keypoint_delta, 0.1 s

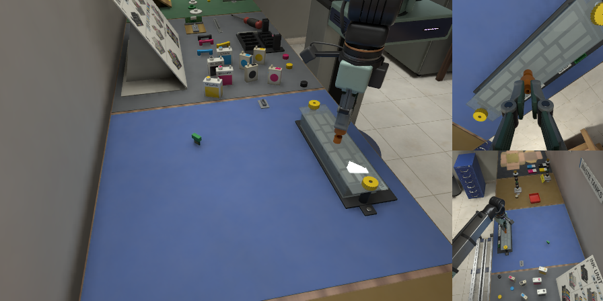R 226 379 512, 0 100 0, 51 0 86, 8. Base. Camera 480, -2 66 75, 100 2 0

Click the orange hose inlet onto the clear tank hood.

R500507500502500504498500496
